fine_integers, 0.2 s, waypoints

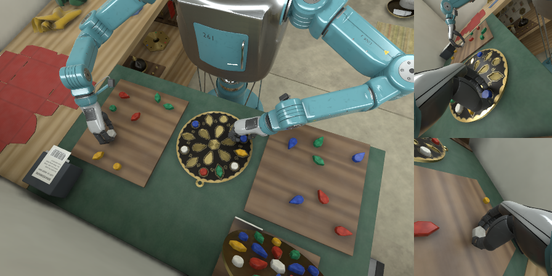R 572 -268 27, 0 0 -100, 86 50 0, 29, tips 15 23 124, 21 68 125, 4 67 126. L 408 188 23, 0 0 -100, -31 95 0, 26, tips 16 -26 124, 22 -67 125, 3 -67 125. Base. Camera 720 236 732, -34 -22 -92, -39 92 -7
57223,-26800,2683,-15620,-27232,-19,2882,1518,2331,12431,2101,6755,12509,439,6671,12579,40831,18770,2250,4847,-31013,54,2581,1571,-2637,12401,2161,-6713,12517,349,-6723,12524,0,0,0

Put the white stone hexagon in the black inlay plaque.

57214,-26796,2665,-15620,-27227,-13,2933,1515,2207,12419,2101,6655,12509,341,6734,12554,40878,18903,2850,4852,-31013,60,3860,1471,-1837,12401,2153,-7084,12518,450,-7443,12528,1,-4,0
